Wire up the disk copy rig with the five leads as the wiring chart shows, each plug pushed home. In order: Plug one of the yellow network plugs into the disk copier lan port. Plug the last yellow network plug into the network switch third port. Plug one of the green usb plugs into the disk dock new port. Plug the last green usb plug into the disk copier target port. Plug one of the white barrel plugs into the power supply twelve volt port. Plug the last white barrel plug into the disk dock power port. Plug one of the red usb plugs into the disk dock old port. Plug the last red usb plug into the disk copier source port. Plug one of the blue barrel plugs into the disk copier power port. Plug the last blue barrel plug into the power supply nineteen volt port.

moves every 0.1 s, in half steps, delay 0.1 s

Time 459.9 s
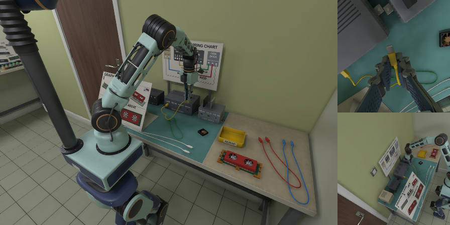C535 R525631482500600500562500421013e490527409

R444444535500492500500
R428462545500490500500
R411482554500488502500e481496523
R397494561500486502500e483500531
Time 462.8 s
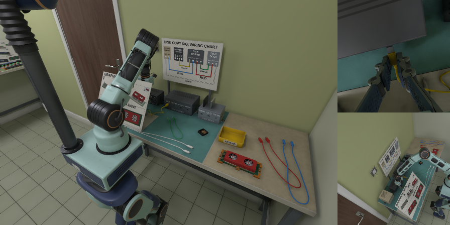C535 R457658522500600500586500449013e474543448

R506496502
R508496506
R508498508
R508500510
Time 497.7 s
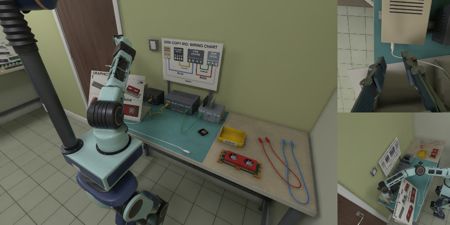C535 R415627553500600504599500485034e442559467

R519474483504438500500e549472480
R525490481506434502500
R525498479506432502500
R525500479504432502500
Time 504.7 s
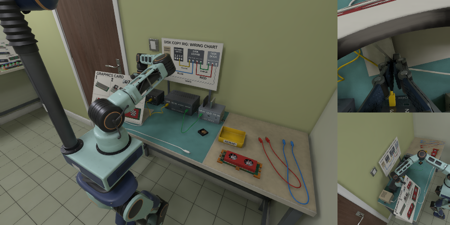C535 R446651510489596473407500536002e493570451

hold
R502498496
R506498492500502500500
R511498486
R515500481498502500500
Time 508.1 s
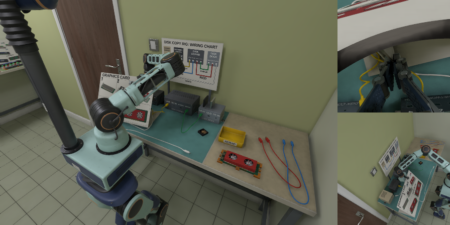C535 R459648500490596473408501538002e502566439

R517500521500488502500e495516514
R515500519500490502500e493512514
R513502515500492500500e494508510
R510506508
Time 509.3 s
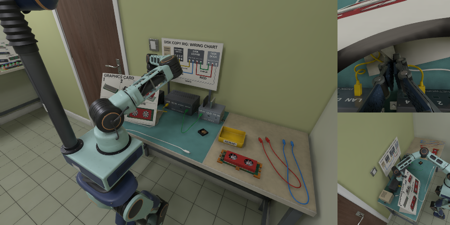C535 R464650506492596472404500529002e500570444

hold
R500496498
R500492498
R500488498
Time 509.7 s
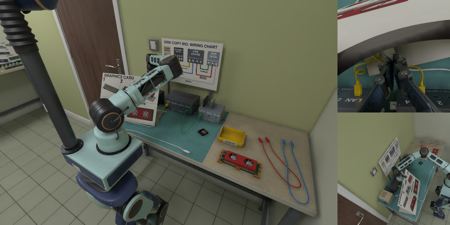C535 R464650505492596472404500529002e500570443

R500486498
R500488498
R496492502
R490494508500500504500
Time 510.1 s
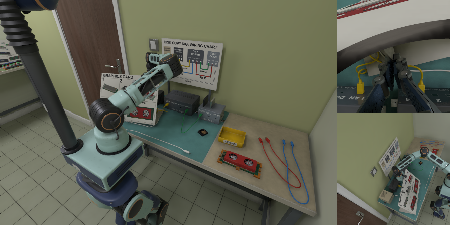C535 R464648505493596472404501529002e500568443

R481496511
R473498513
R469500517
R469500517
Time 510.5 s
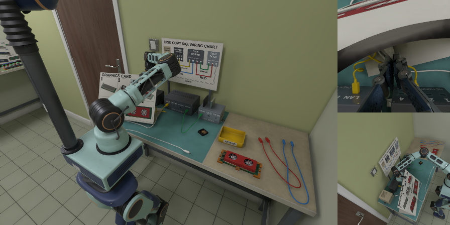C535 R461647507492596473404501529002e498568445

R469498517
R475498513e489510514
R482498509e494510510
Re498504504
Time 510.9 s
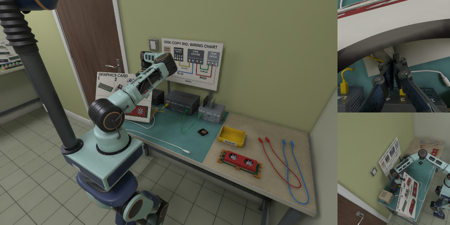C535 R454647511492596472404501529002e494569449

R498498502500500504500
R500498500
hold
hold
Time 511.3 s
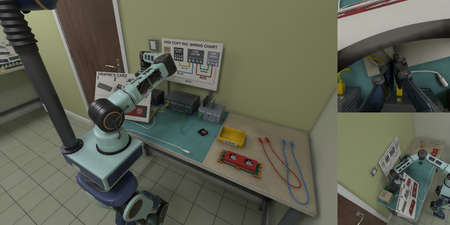C535 R453648511492596473404500529002e494570450

R500498504500498502500
R498498508
R495496512500496502500
R495496514498494504500
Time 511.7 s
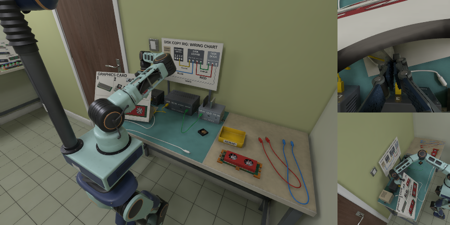C535 R453647512492596473404500528002e493570450

R497502512
R498506508500498502500
R498510504
R500510500
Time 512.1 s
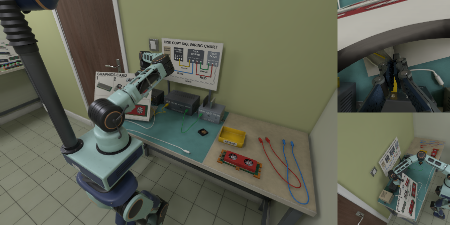C535 R452648515493596472403500525002e491571453

R502510500
R502508500
R500504500498500500500
hold
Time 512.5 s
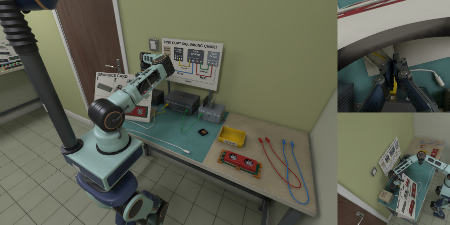C535 R452650515492596473403499524002e491572453

hold
R500500498500500498524
hold
hold
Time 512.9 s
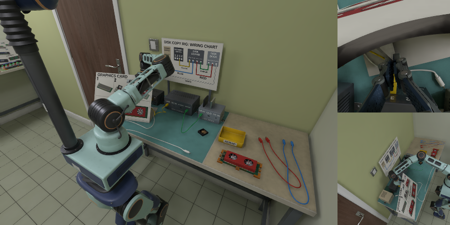C535 R452650515493596473403500524006e491572453

hold
hold
hold
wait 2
R500488504
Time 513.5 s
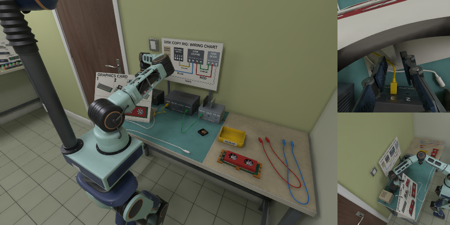C535 R452650514493596472403500524030e491572453

R502468510
R503452514e488488505
R505448514e488488505
R505448514
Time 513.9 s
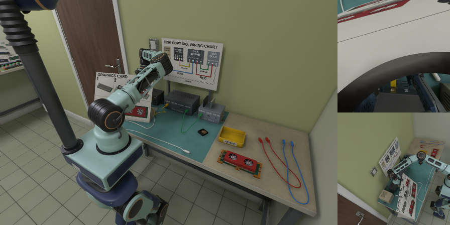C535 R453643517493596472403500524030e489570454

R503450514
R501458514500502500500
R503476512500506500500
R503490512502514498490
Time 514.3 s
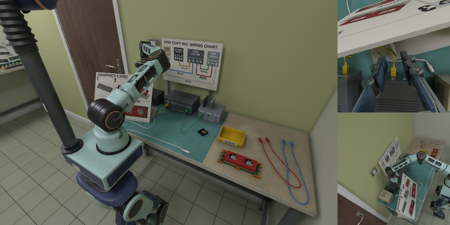C535 R454633520492596473403500526030e486566455

R501494514504524498500
R499494516506538498500
R497494520506550496500
R495498522508558494500e513488485
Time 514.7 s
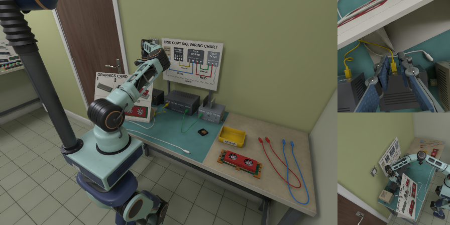C535 R454632523489597478411500546020e486565454

R491500522510564494500e519486479
R491500518510566494500
R491500518510568494500
R489500518508570492500
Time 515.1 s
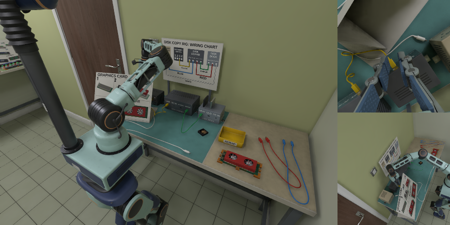C535 R452632527486599491443499582020e489561450

R487500517506568490500
R485500517504568490500e482472495
R485500515504568490500e478474501
R487500513502568490500e470474505
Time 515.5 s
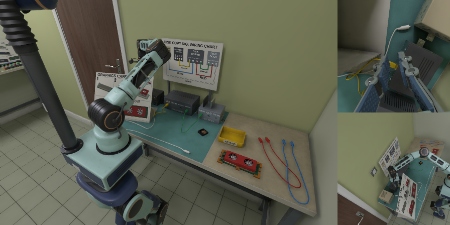C535 R449632531491600501491498600020e486554448

R485498513502568490500e464474508
R485498515500568490500e459480514
R487500515500568490500e455486520
R487502513498568490500e453494524
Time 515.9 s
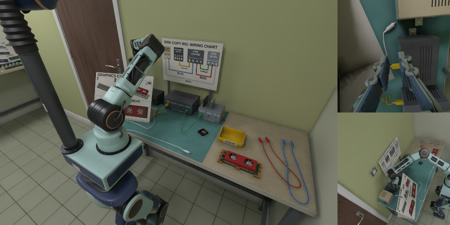C535 R446632534501600504540496591020e479549450

R485500511496568490500e451502530
R485500513494568490500
R485502513492568492500
R483502513492568494500
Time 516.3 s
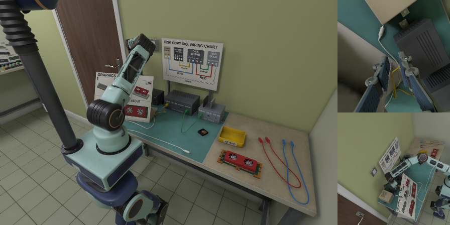C535 R443632537509600498580494560020e468549456

R481500513492566494500
R477504513494558494500
R473512511494550494500
R474522509496538494500
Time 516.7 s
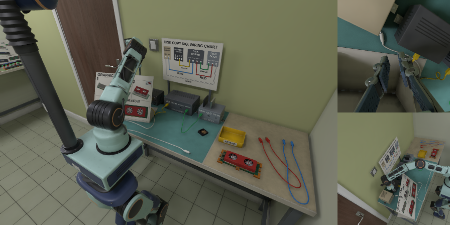C535 R439633540510599487598492518020e457556463

R474534509496526496500
R480546505498516498500
R486554503
R492556502
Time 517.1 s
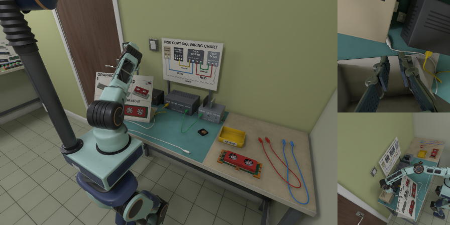C535 R434641541510598483599490500020e450563468

R498550502e510522506
R500540500
R500526500
R500516500502500500500
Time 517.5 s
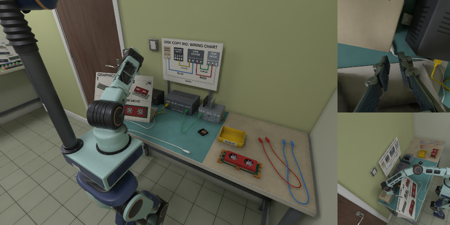C535 R433651541510598483599490501020e451568470

R500510502504500502500
R500510504508500502500
R498512504512500503500
R498514504512500503500
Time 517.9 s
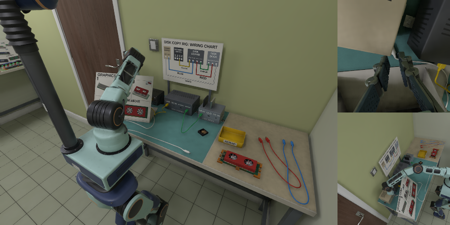C535 R433653542509599487600491500020e453567469

R498510502508500502500
R500506502506500502500
hold
hold
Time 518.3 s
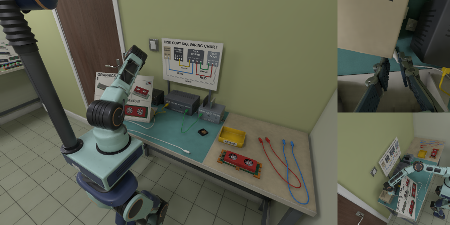C535 R433655542508599493600492499020e456564467

hold
R500510498502496502500
R502520496504492506500
R506532492506490508500
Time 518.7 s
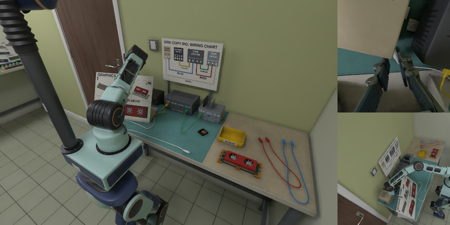C535 R433657542507600494600493502020e457563467

R506540490508488510500
R504540492508490508500
R502534496504492506500
R500524498
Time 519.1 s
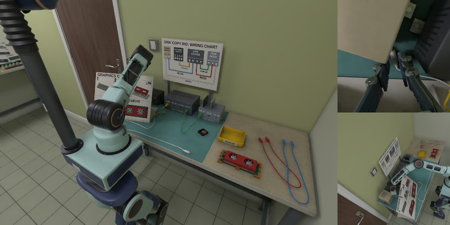C535 R434665540501600499600499509020e464563465

R500514498
hold
R500504500500500500490
R500504500500500500490
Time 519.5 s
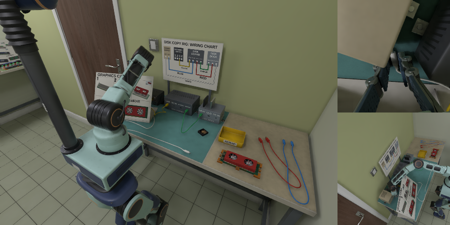C535 R434667540500600499599500510020e465564465

R500504500500500500490
R502504500500502500487
hold
hold
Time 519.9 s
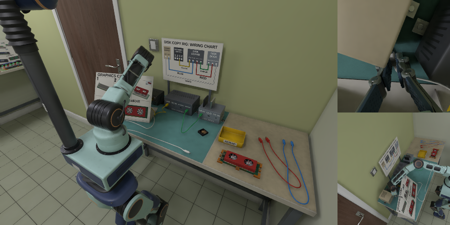C535 R434667540500600500600500510011e465564465

hold
hold
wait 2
R498498498e504504500
R492494496498504500500
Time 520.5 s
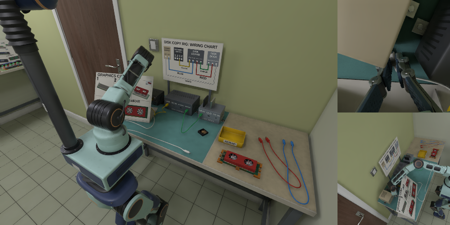C535 R434667540500600500600500509010e465564465

R486488495500510500500
R482484497500516500500
R478484499500524500500
R476486503500532500500
